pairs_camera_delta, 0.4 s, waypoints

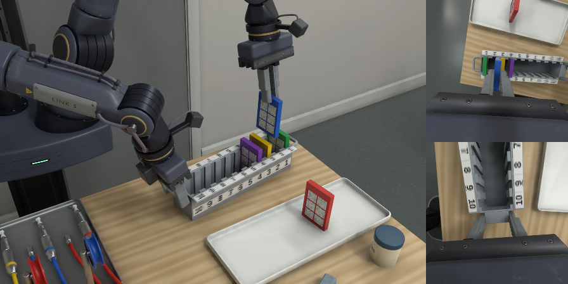R -75 102 903, 20 70 69, 62 45 -64, 43. L 120 -97 951, 14 90 40, -79 35 -51, 11. Camera 1486, 0 -82 -58

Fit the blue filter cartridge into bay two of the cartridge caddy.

R: position x=+0 y=+0 z=+0 rotation rx=+0.1 ry=+0.0 rz=+0.1 grip=-10 | L: position x=+6 y=+20 z=+21 rotation rx=+0.0 ry=+0.2 rz=-0.3 grip=-11
